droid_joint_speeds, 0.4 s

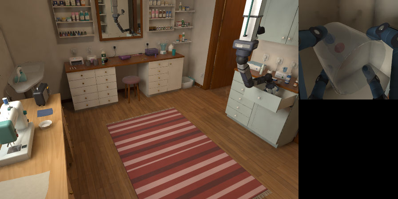R joints 26 27 81 0 -73 45, 536 -256 101, 52 -25 -82, 22 -89 41, 83, tips 0 -51 146, 47 -1 146, 0 47 146, -50 -1 146. Torso joints 282. Base. Camera -1889 -564 1036, 63 61 -47, 70 -72 0

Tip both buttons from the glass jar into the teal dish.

[0.01, -0.04, 0.76, -0.01, -0.71, 0.02, 0.55, 0.000, 0.000, 0.000, 0.000, 0.000, 0.000, 0.000, 0.000, 0.000, 0.000, 0.000, 0.000, 0.000, 0.000, 0.000, 0.000]
